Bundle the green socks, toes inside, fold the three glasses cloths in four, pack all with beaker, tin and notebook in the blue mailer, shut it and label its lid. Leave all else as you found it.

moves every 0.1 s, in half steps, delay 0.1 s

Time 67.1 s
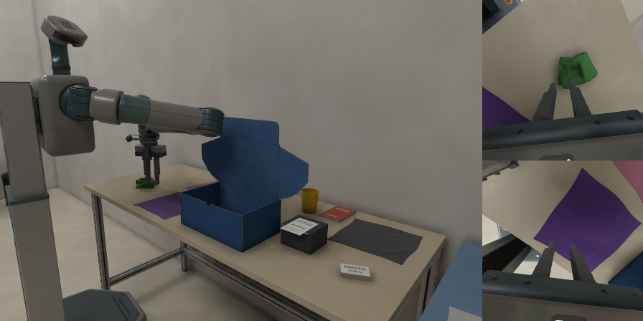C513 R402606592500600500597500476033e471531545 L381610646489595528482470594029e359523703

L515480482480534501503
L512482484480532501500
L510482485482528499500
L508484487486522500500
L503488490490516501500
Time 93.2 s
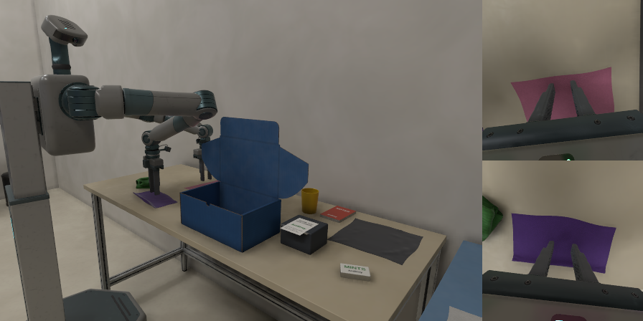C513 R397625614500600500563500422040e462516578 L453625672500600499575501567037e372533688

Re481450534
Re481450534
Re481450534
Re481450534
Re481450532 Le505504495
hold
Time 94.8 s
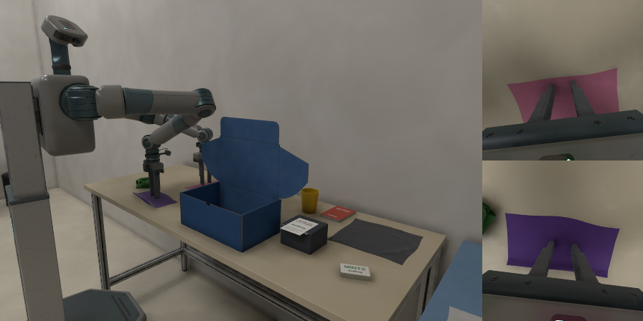C513 R398630614500600499563499422040e460516581 L452630671500600500574500567037e373535687

hold
hold
R498498498
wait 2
R500500498
R500502498 L498500500
R498504498 L498504500
R498506500 L498506500
R498506500 L498506500
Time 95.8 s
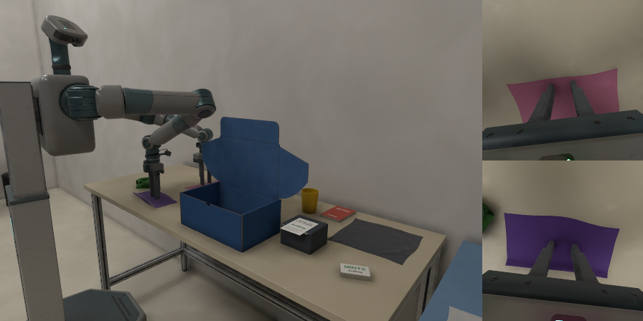C513 R398630614500600499563499422040e460516581 L452631671500600500574500567037e373536687

R498506500 L498506500
R498504500 L498508500500500498497
R498506500
L496506499
hold
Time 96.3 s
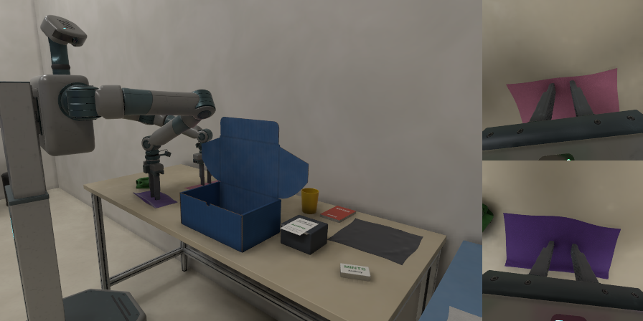C513 R398631614500600500563500422039e460517581 L452631671500600500574500567034e373536687

R498504500500500500496 L498506500500500500497
L498506500500500500496
hold
L496506499500500500503
R500504498498500500496 L496506499500500500490
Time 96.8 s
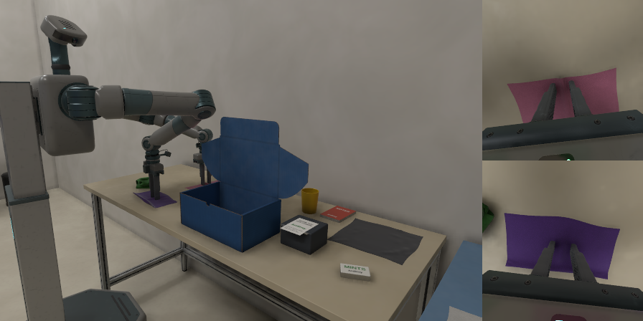C513 R398631614500600500563500422036e460517581 L452631671500600500574500567031e373536686

L496506499500500500497
hold
hold
R500504498500500500496 L496506499500500500497
hold
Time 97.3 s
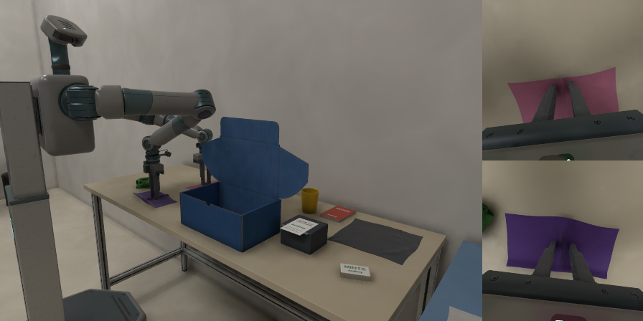C513 R398631614500600500563500422028e460517581 L452631671500600500574500567027e373536687

L496506499500500500490
hold
L498506500500500500510
hold
hold
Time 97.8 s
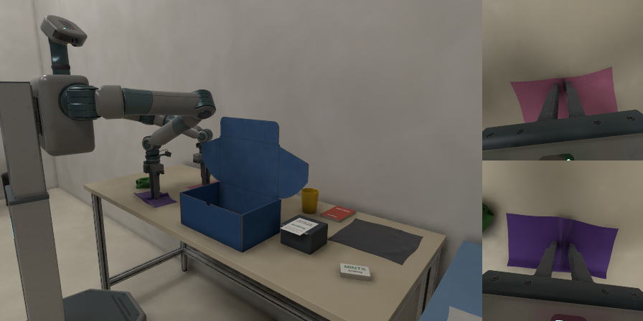C513 R398631614500600500563500422028e460517580 L453631672500600500574500567027e373536686

R498506498
hold
R498504498
hold
hold
hold
L496504497
hold
hold
R498506498 L496506499
hold
R500504498
hold
hold
hold
hold
R498506498
hold
R498504498
hold
hold
hold
hold
R498506498
hold
hold
R498504498
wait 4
R500506498
L496504497
hold
R498504498 L496506499
hold
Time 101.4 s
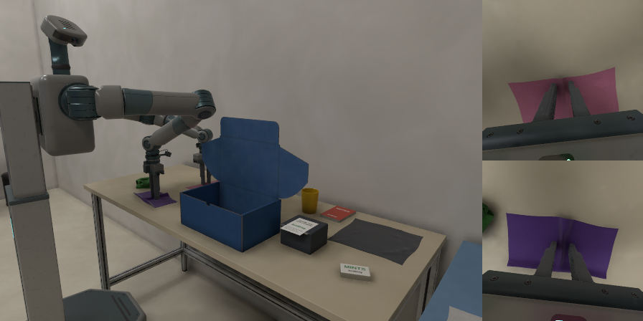C513 R398631614500600500563500422028e460517580 L452631672500600500574500567027e373536687

hold
hold
R498506498
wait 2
R498504498
hold
R500504498498500500496 L496506499500500500495
hold
R498506498
hold
R498504498500500498496 L496506499500500500497
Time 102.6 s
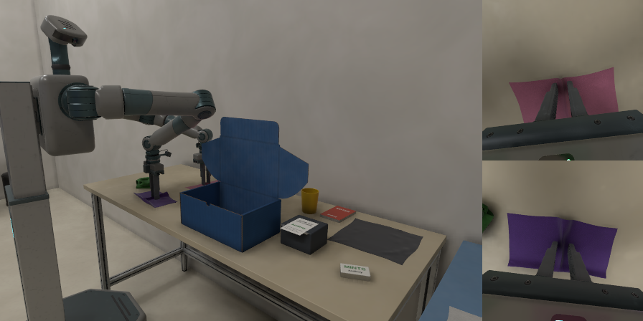C513 R398631614500600499563500422024e460517580 L452631672500600500574500567022e373536687

hold
R500506498500500500496 L498506500500500500497
hold
R500504498498500500496 L498506500500500500496
hold
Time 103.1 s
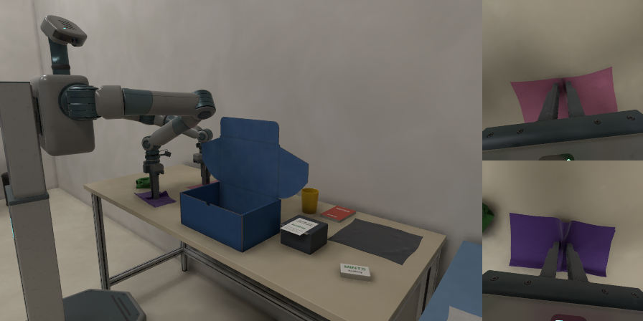C513 R398631614500600500563500422014e460517580 L452631672500600500574500567013e373536686

R498506500500500500496 L496506497500500500497
R498506498500500500500
R498504498500500500497 L496506497500500500497
hold
hold
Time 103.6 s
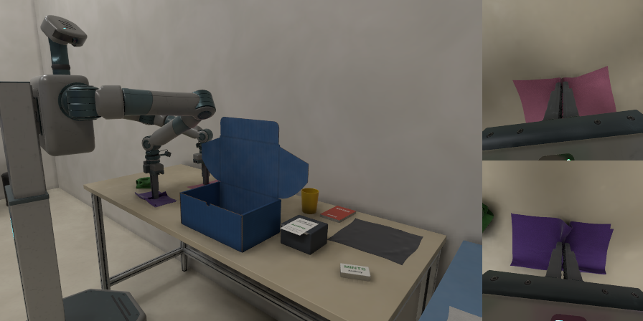C513 R398631614500600500563500422005e460517580 L452631672500600501574500567004e373536686

R498506500500500500495
hold
L496504499500500500495
R500504498 L496506499
hold
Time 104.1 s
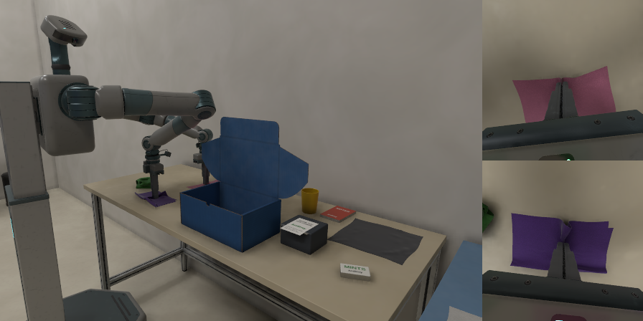C513 R398631614500600500563500422002e460517580 L453631672500600501575500567002e373536686

hold
hold
R498506500
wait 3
R498496498 L491504505
R498484498 L484498512
R498466500 L473492522498498500500
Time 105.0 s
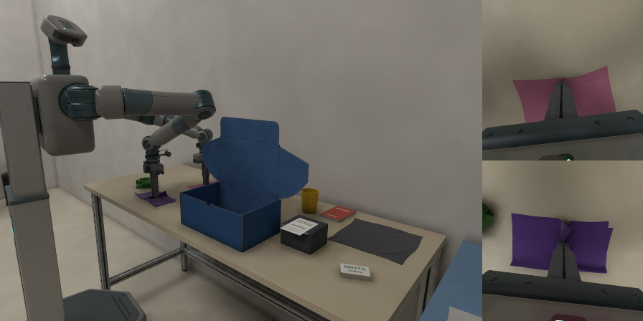C513 R398631614500600500563500422002e460517580 L452631672500600501575500567002e372536688

R498452502 L463488531
R496450499 L458486536
R496456499 L456490538
R498462498 L456494538500498500500
R498466500e500466498 L456498540
